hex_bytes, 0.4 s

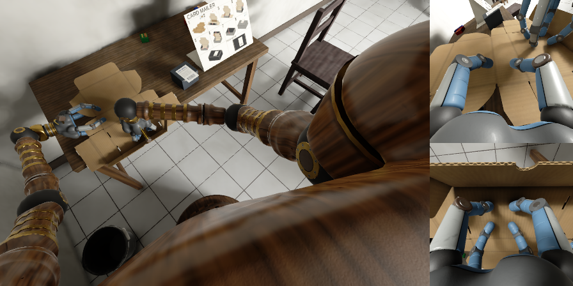R -383 813 463, -22 94 27, -96 -25 9, 55, tips 0 -37 179, 37 0 179, 0 37 179, -37 0 179. L -574 765 496, 74 35 58, 67 -30 -68, 57, tips 0 39 178, 38 0 178, 0 -38 178, -38 0 178. Base. Camera 1633, 0 91 42, 100 0 0

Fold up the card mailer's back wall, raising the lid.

7DE81780EA0D9ED806B1880080C7F980080080080080080080080080079D8418378B282DB1EFFF8006F377C69980073F7FF96573D96B807741800800800
